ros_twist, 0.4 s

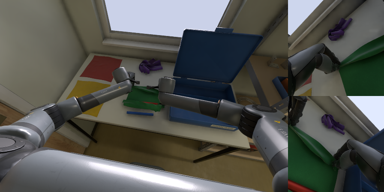R 611 -12 824, 0 0 -100, 100 2 0, 0, tips 15 38 124, 24 51 125, 6 51 125, -13 47 121. L 633 187 821, 0 0 -100, -100 0 0, 0, tips 15 -38 124, 24 -51 125, 6 -49 125, -13 -47 121. Base. Head 10 56. Camera 120 12 1476, 55 10 -83, 17 -99 0

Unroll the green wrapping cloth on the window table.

right_twist: {linear: {x: 0.002, y: 0.001, z: 0.000}, angular: {x: 0.00, y: 0.00, z: 0.00}}
right_gripper: {position: 0.000}
right_thumb: {thumb_x: 0.000, thumb_y: 0.000, thumb_z: 0.000}
right_index: {index_x: 0.000, index_y: 0.000, index_z: 0.000}
right_middle: {middle_x: 0.000, middle_y: 0.000, middle_z: 0.000}
right_ring: {ring_x: 0.000, ring_y: 0.000, ring_z: 0.000}
left_twist: {linear: {x: 0.004, y: 0.000, z: -0.001}, angular: {x: 0.00, y: 0.00, z: 0.00}}
left_gripper: {position: 0.000}
left_thumb: {thumb_x: 0.000, thumb_y: 0.000, thumb_z: 0.000}
left_index: {index_x: 0.000, index_y: 0.000, index_z: 0.000}
left_middle: {middle_x: 0.000, middle_y: 0.000, middle_z: 0.000}
left_ring: {ring_x: 0.000, ring_y: 0.000, ring_z: 0.000}
cmd_vel: {linear: {x: 0.000, y: 0.000}, angular: {z: 0.000}}
head: {pan: 0.00, tilt: 0.00}
